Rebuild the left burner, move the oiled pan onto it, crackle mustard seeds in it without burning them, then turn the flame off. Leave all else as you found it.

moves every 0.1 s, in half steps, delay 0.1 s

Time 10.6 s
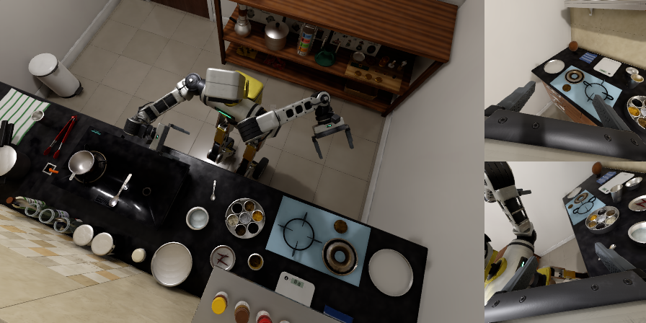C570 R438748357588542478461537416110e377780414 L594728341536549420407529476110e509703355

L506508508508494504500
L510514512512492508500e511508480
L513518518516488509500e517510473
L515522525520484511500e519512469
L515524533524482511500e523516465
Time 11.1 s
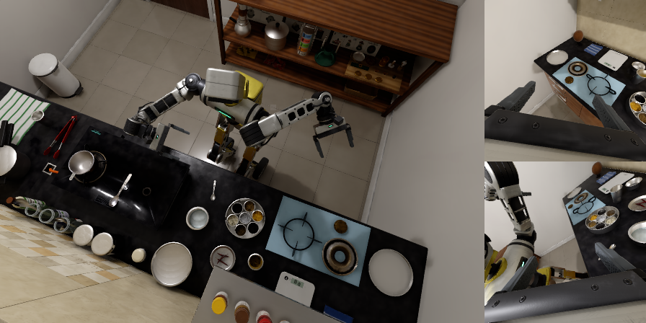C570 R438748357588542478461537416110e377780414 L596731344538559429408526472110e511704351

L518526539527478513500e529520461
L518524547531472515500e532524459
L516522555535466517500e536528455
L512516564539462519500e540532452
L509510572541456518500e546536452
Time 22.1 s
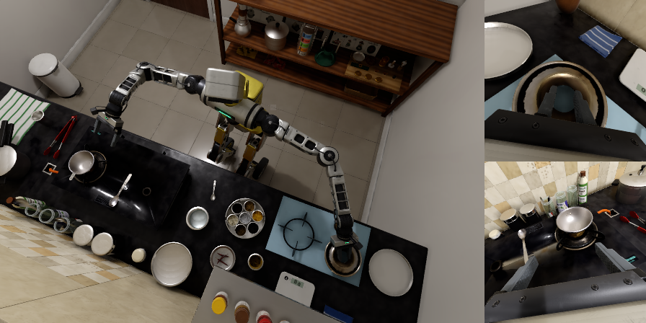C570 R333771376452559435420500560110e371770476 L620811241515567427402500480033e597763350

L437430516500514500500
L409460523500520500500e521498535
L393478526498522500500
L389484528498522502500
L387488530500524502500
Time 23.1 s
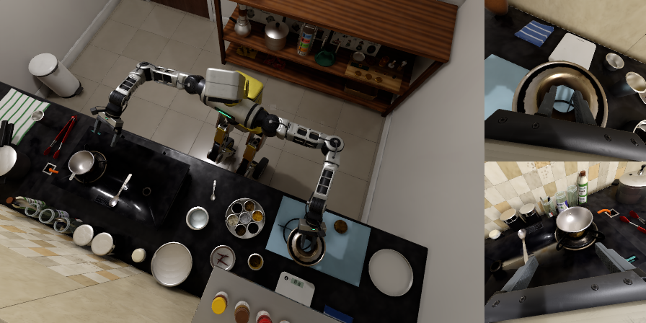C570 R333771376452559435420500560110e371771476 L570793254488567426401500516033e603760362

L387488530500524500500
L389492530500524500500
L389492530500524502500
L389494530502524500500
L389494530500524500500
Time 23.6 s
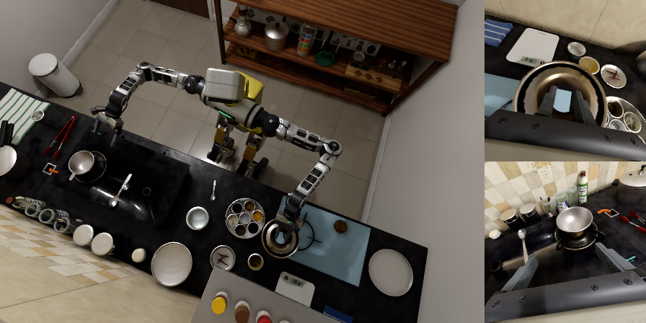C570 R333771376452559435420500560110e371771476 L540791262472567431407500537033e601761357

L389496530500524500500
L391498530500522502500
L389500532500524500500
L389502532500524500500
L389500532500524500500
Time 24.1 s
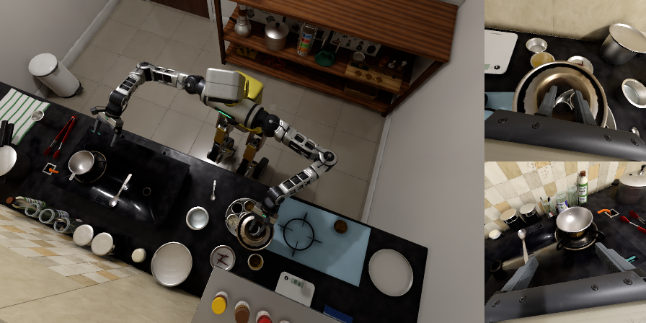C570 R333771376452559435420500560110e371771476 L511790271458567438417500556033e594763346

L391500532500524500500e452504446
L391500532500524500500e448500446
L391500532500522502500
L391500532500522502500
L391500532500524500500
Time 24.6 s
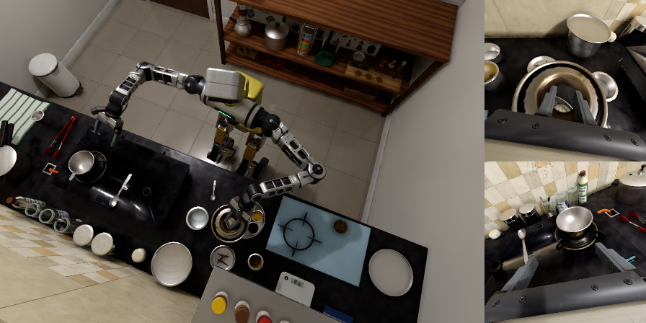C570 R333771376452559435420500560110e371770476 L482790279446567449431500572033e581764332

L391500532500524500500
L391500532500524500500
L391500534500524500500e421500465
L391500534500522502500e415494469
L391500534500522502500
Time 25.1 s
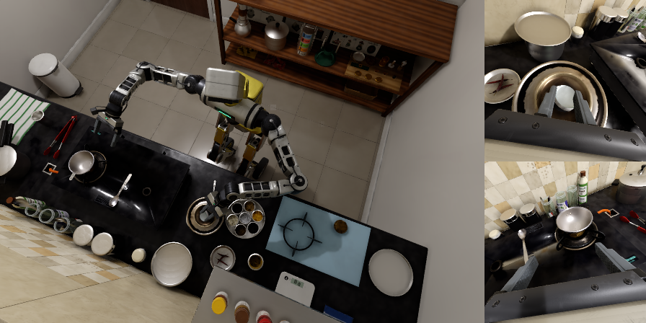C570 R333771376452559435420500560110e371770476 L455791287437567461447500585033e560766320

L393500532498524500500
L393498532498524500500
L393500534500522500500
L395500534500522502500
L411500529500520502500
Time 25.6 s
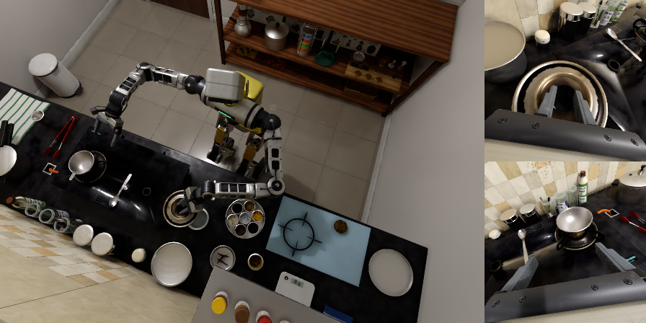C570 R333771376452559435420500560110e371771475 L424791297430567476468500595033e536766316

L433500521500514500500
L462498511500508500500
hold
hold
hold
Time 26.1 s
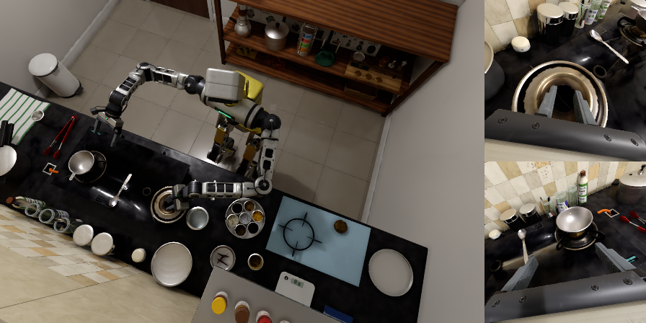C570 R333771376452559435420500560110e371771475 L411791301428567483477500597033e522766317

hold
hold
L480502509
L459504522500500498500
L437504534
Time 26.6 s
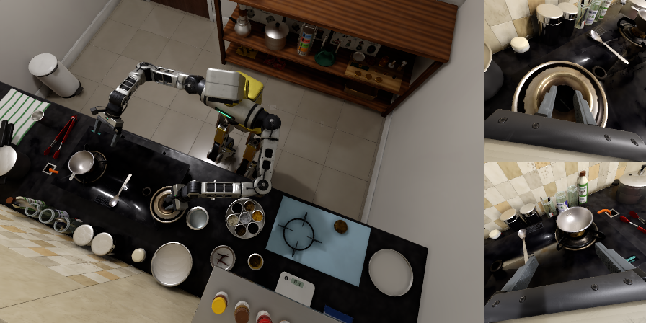C570 R333771376452559435420500560110e371771475 L410791301428567483477500597033e521767317

L426504541500500496500
L420504543
L420504543502500498500
L422504543502500498500
L426506541500500496500
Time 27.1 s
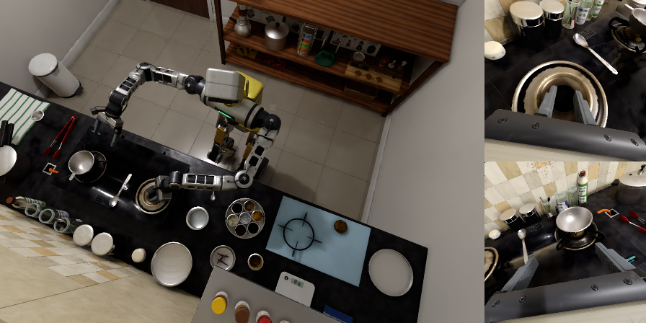C570 R333771376452559435420500560110e371771475 L389792313430569484477499597033e501765323

L447518530
L471528517
L490530504
L498524500
L500512500
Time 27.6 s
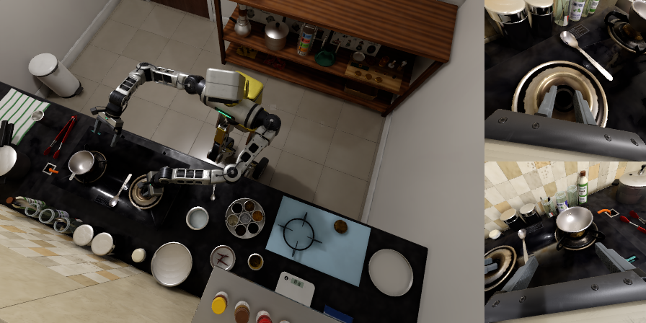C570 R333771376452559435420500560110e371771475 L379798318431571483477500597033e489766331

L500504500
hold
L500504500500500498490
L500504500500500498490
L500504498500500500497
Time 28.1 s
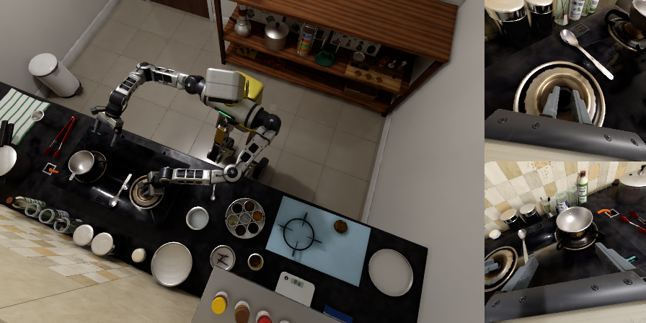C570 R333771376452559435420500560110e371771476 L379799319431570484477500597023e489767331

hold
L502490498
L502472498
L516450503
L543436512
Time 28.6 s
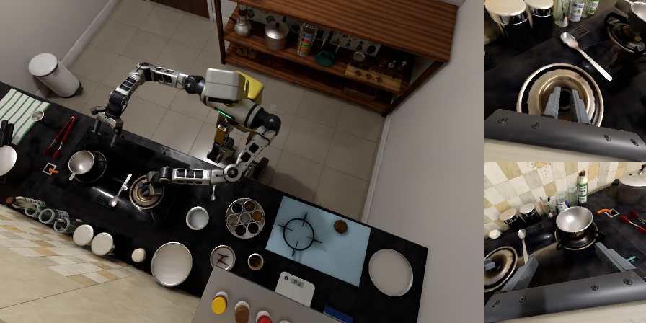C570 R333771376452559435420500560110e371771476 L380795318431570484477500597020e489766331

L559438514e551462466
L552450512
L534468509
L516486505
L504496502
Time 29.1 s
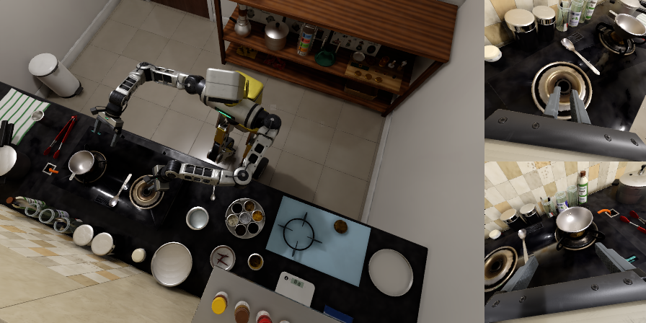C570 R333771376452559435420500559110e371771476 L391783321431570483477500597020e499758325

hold
hold
B500500503
B500500511
B500500522
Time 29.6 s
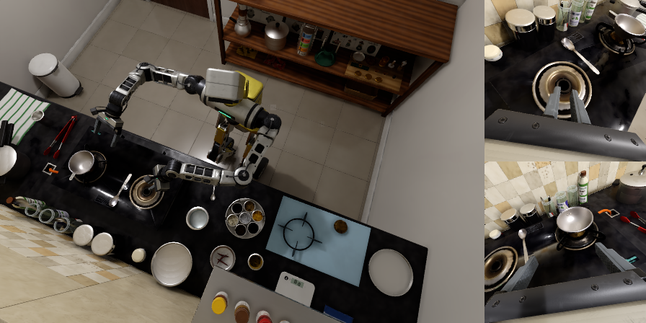C570 R333771376452559435419500559110e371771475 L391783321431570483477500597020e500758324

L502500498 B500500534
R502500498 L502500498500498500500 B500500544
L502500498 B500500554
R502500498 L502500498 B500500563
B500500570
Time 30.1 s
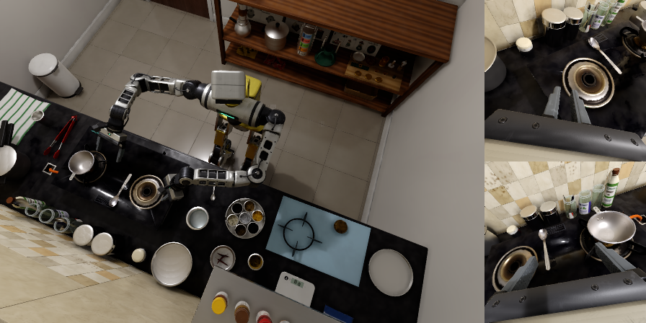C570 R342771355461559429412500548110e366771458 L407783308434570474463500593020e514758326

R500500498 B500500575
R500498498 B500500578
R500498498500500502500 B500500579
R500500500 B500500579
B500500578
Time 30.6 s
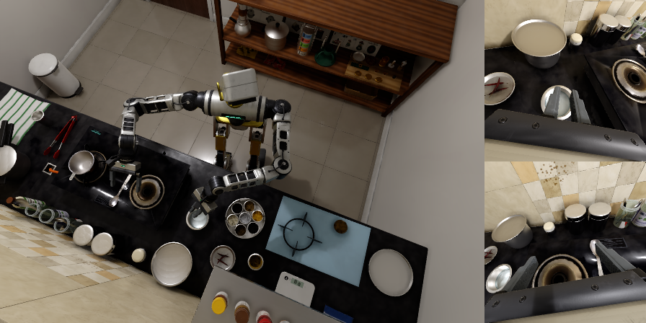C570 R369771315482559421402500522110e363772421 L444783289444570457439500579020e542758336

B500500574
B500500568
B500500561
B500500553
R498498502 B500500543
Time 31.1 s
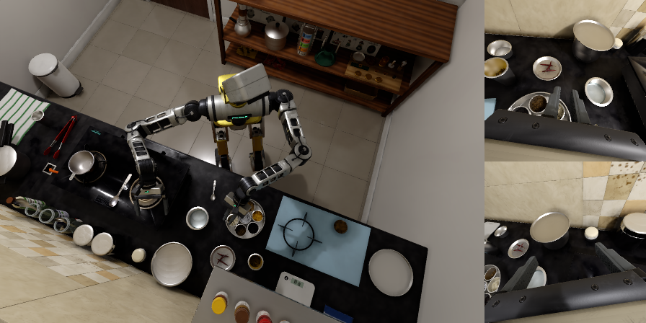C570 R406771285505559419400499494110e370772387 L486783281458570443419500559020e565758352

B500500533
R498500502 L498500500 B500500521
B500500509
R496500502 L496500500
hold
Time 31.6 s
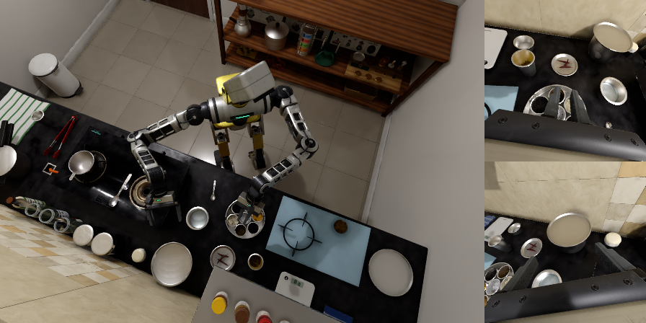C570 R419771278512559420401499485110e375771375 L499783280463570439414500552020e573758360

R500500500
hold
hold
hold
hold
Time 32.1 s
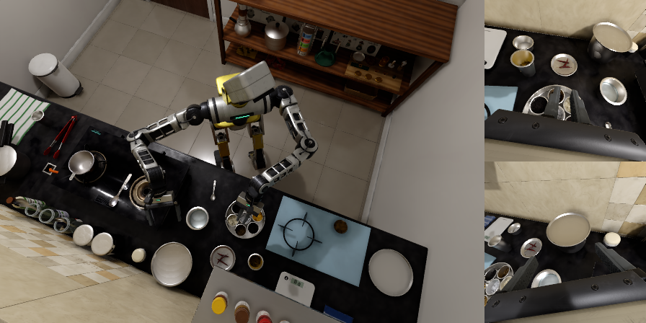C570 R418771278512559420401499485110e375771375 L498783280463570439414500552020e573758359

Re496482504
Re492474510
Re492476510
hold
Re496484506 Le500500502
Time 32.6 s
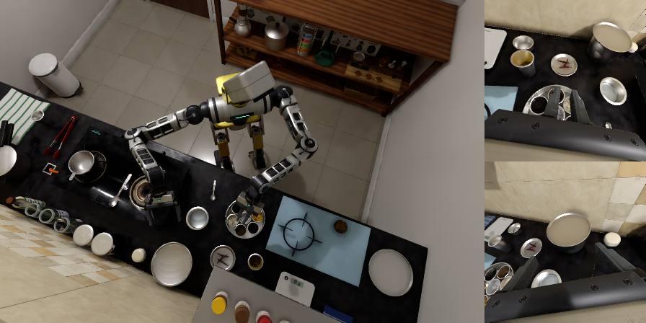C570 R418771278512559420401499485110e374767377 L498782281463570439414500552020e573758359

hold
Re496484506 Le500500502
hold
Re498488506 Le500500502
hold
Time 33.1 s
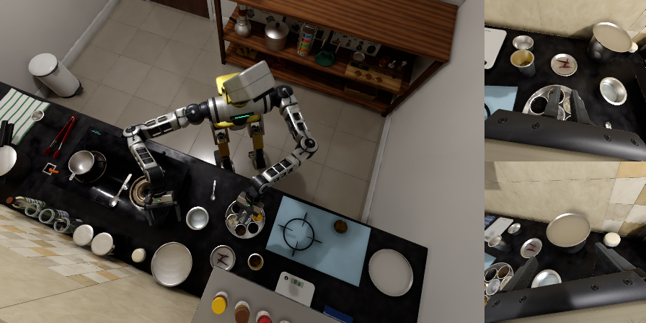C570 R418771278512559420401499485110e373764378 L498783281463570439414500552020e573758359

hold
hold
hold
hold
hold
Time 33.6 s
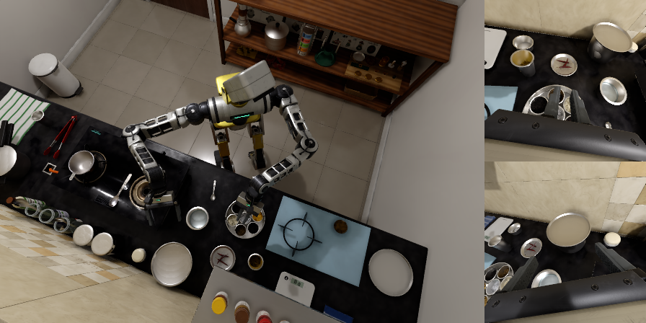C570 R418771278512559420401500485110e373763378 L498783281463570439414500552020e573758359

hold
hold
hold
hold
hold
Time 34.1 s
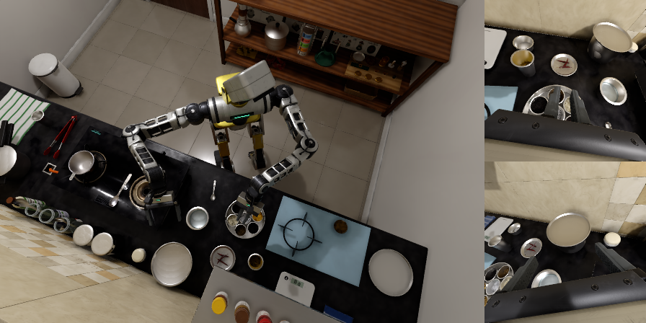C570 R418771278512559420401499485110e373763378 L498783281463570439414500552020e573758359

hold
hold
hold
hold
R528504501500494500460 L528504503500496500540
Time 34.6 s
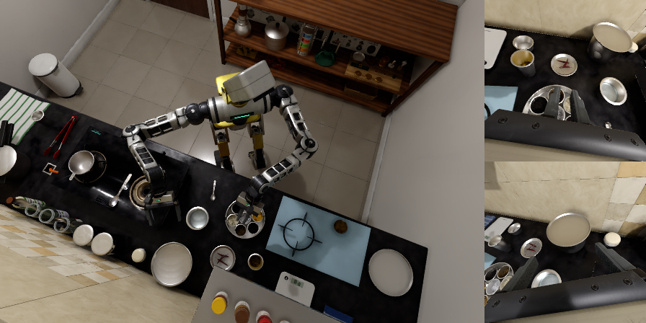C570 R418771278512559420401499485110e373763378 L498783281463570439414500552020e573758359

R560510500502486502460 L558506504500490500540
R592514498502480502460 L588510505500484500540
R608518498502476502465 L602512508500482500540
R616520500502474502500 L610512510498480500535
R618520501502472502500 L610512510498480500500
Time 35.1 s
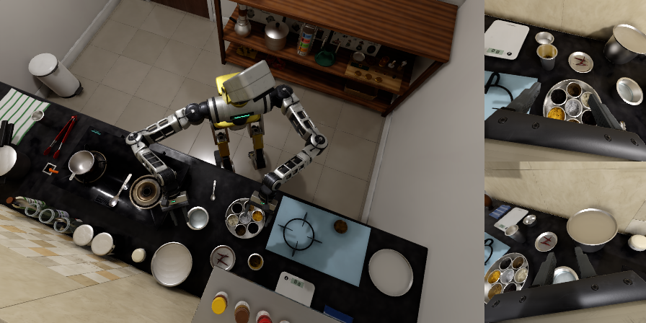C570 R436773278522560423404499472037e377766370 L515784282470570435410500543092e585759364

R618520501502472502500 L610514510500480500500
R618520501502474502500e552512438 L610512510500478500500
R618520501502474500500e554510442 L612512510500478500500
R616518502502474500500e558510444 L612512510500480500500
R614520502502474502500 L612512510500480500500
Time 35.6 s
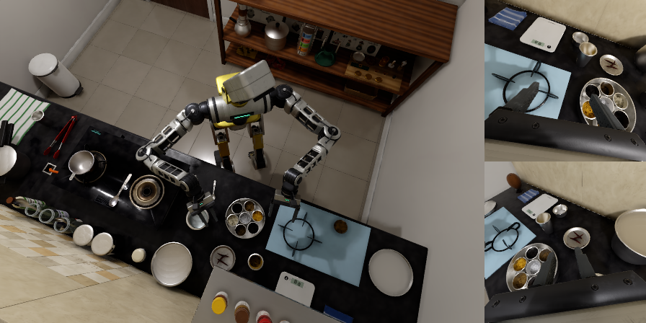C570 R470779279540562433415498447036e390770354 L548788285484569430403500523097e602762376

R616518502502472502500 L610512510500480500500e542504546
R616518502502472502500 L610512510498480500500e538500547
R616520502502474502500 L610512510498480500500
R616522502502474500500 L612512510500478500500
R614520504502472500500 L612512510500478500500
